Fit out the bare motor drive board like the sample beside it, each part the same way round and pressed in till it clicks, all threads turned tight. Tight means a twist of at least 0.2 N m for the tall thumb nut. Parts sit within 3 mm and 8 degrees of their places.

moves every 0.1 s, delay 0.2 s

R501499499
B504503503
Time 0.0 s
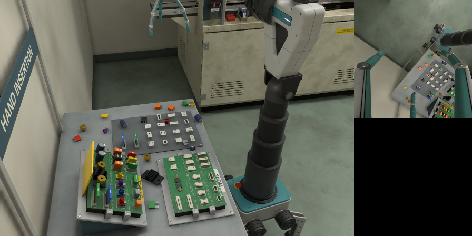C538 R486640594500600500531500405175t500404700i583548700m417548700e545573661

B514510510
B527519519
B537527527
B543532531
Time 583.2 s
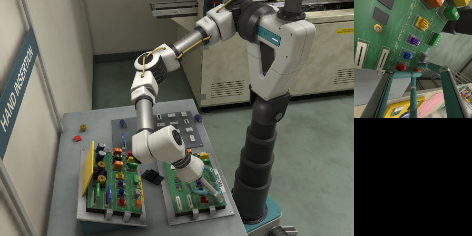C538 R528712419552585502585448510025t500520686i516510701m485510701e476641504

Rt500476511
Rt500476511
R501509500t500476511
R501511501
R500513501
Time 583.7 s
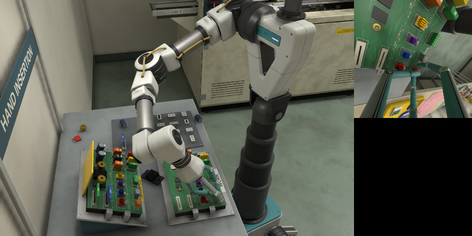C538 R528711419553585502584447511023t500517687i516510701m485510701e476641504

R500514501
hold
R500513501t500476511
Rt500476511
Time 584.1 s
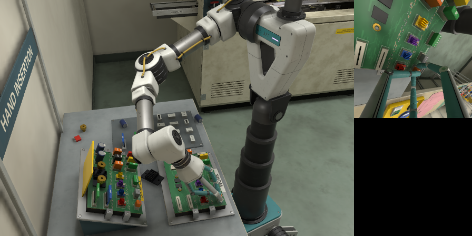C538 R528712419553585502584447511024t500518687i516510701m485510701e476642504

Rt500477511
Ri500499500
Ri501498500
R500510501t500477512
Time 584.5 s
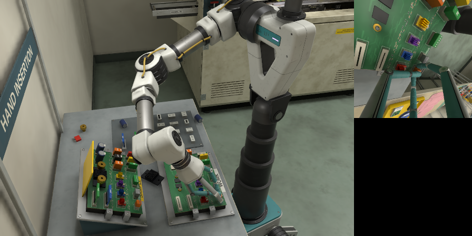C538 R528712419553585503584447511025t500520685i515510701m485510701e476642504

R501504501i502497500
R500495501i502496499
R498480501
R492467502500501502500t500478511i501500500
R479459510500501505500t500483509i499503501
R467459521500502509500t500503500
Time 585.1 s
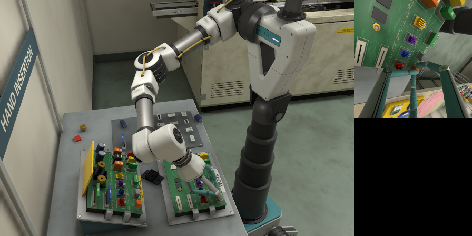C538 R528709419552585503585448510016t500507693i517506700m485510701e476641504

R454468534500503514500t500515494i500502500m499500499
R446480543500503517500t500517492i501501499m498500499
R441489548500504519500t500511494m498500499
R439493549500504519500
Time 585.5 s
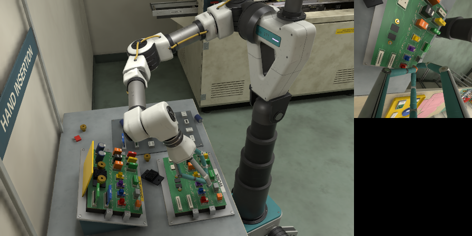C538 R516698426543590501590457508017t500507694i516509700m485510701e469631510

R439494550500504519500m499500499
R440495549500504519500e488470552
R440495549500504520500e492473550
R439495549500504520500e495475551
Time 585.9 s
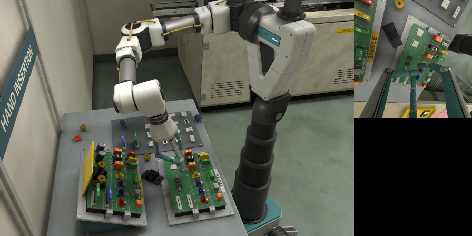C538 R495696441523597499597477504023t500515690i517510700m483510700e463622527

R439495549500504520500
R439496550500505520500
R440496550499505520500
R440496550499505520500
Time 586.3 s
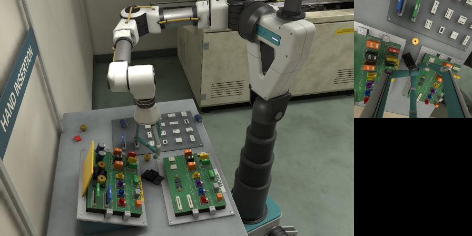C538 R473695456502600497600498500024t500515690i517510700m483510699e460614544

R440496549498504519500
R439496549498504519500e511491552
R439497549498504519500e513492551
R439496549498504520500e515494549
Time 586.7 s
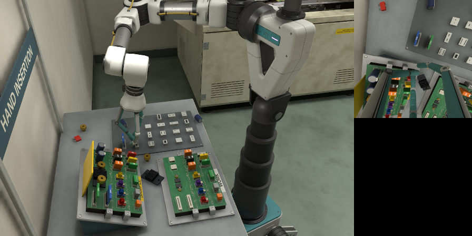C538 R452694472480598495598519494024t500515690i517510700m483510699e462609561

R440497549498504520500e517498549
R439498549497504520500e518500546
R439501548497504520500e519504543
R439506546497504519500e518506538
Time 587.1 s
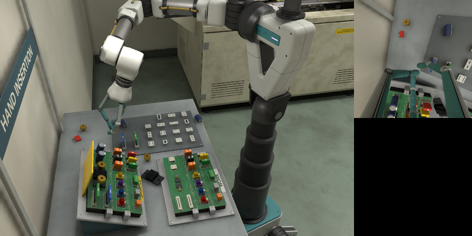C538 R430693488460591494591539489024t500515690i517510700m483510699e466607577

R440516540497504516500e514510527
R445529531498503513500e507514512
R455541519499502509500e501520500
R465546508e496521490
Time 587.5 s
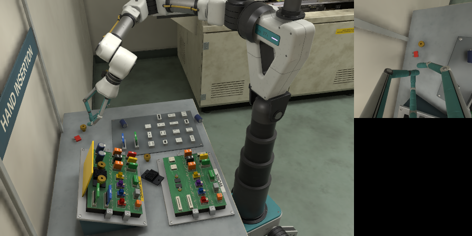C538 R409696502443582492582555484024t500515690i517510700m483510699e471609589

R475544501e494520485
R482536498e494516485
R490523498e496510490
hold
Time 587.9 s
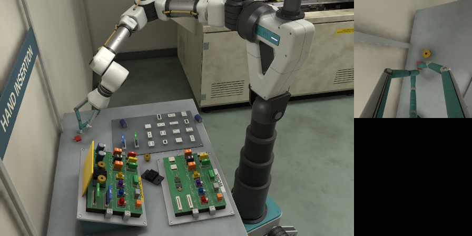C538 R397708505438578493578560482024t500515690i517510700m483510699e470614587

R500503499
hold
hold
hold
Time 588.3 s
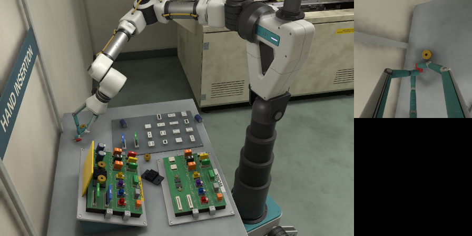C538 R394714505438578493578560482024t500515690i517510700m483510699e469617584

hold
hold
R502498500
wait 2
Rt500485510i496498468m505497468
Ri495497448m505497448
Ri500500455m500499455
Ri503502482m497501482
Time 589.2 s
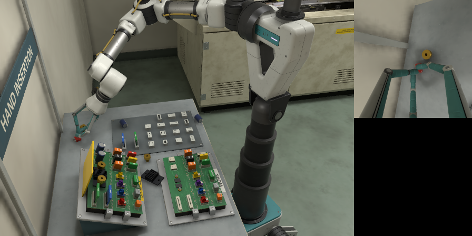C538 R394714505438578493578560482008t500506696i511506682m489507681e469617584

Ri503502494m497502494
hold
hold
hold
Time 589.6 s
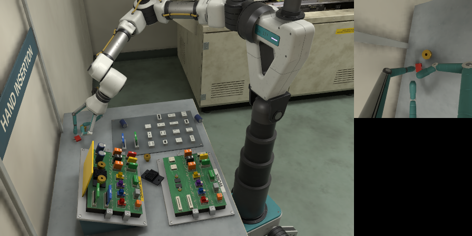C538 R394714505438578493578560482007t500500699i513508650m487507649e469617584

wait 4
R502506499
R502512500
R502514500
R501511500
R502507500
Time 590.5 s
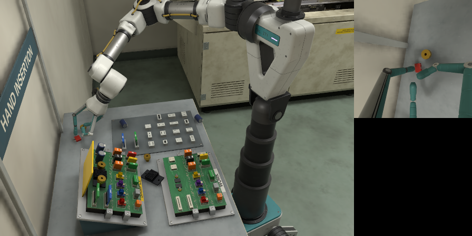C538 R395716504438578493578560482009t500500699i514508646m486508646e469618584

R502505499
hold
Rt500501500
hold
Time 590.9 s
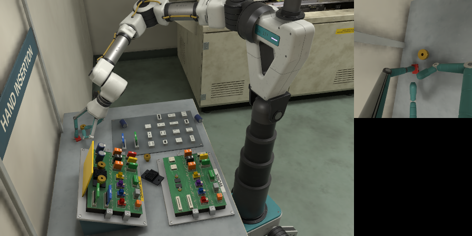C538 R395719505438578493578560482009t500499700i514508646m486508646e469619583

hold
Rt500502500
R502500500
R505500499t500503500
R508500498t500503499
R512500497
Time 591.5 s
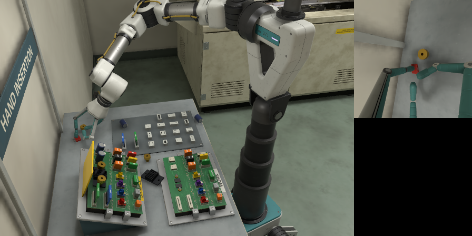C538 R395719505438578493578560482009t500499700i514508646m486508646e469619583

R514501497
R514501498t500503499
R514501497
R514500497t500504499
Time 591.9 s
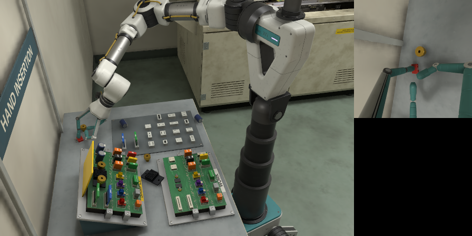C538 R398719504438578493578560482009t500499700i514508646m486508646e469620583

R514500497
R515501497
R514501498t500504498
R515501498
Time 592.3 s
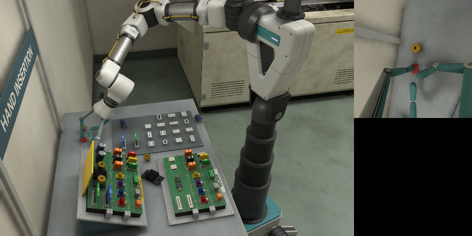C538 R402719503438578493578560482009t500500700i514508646m486508646e469620584

R514501498
R514501497
R514501497
R514501497e500499500
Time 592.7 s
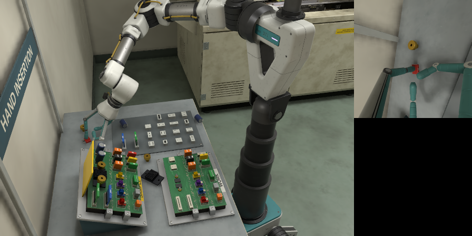C538 R405719502438578493578561482009t500501699i514508646m486508646e470620584

R515501497t500502500
R515501497
R514501497
R512501498
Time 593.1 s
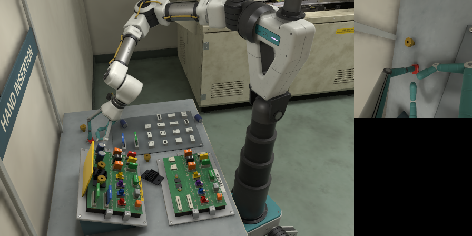C538 R409719501438578493578560482008t500500700i514508646m486508646e470620584

R509501499
hold
hold
hold
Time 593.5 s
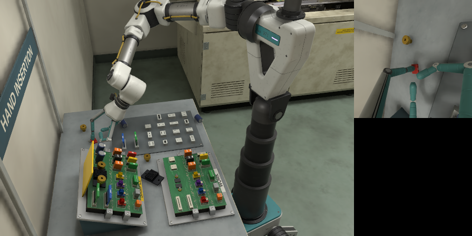C538 R412719501438578493578560482009t500500700i514508646m486508646e470620584

R502497500
R502493500
R502485500
R502478499
R502480499t500498500
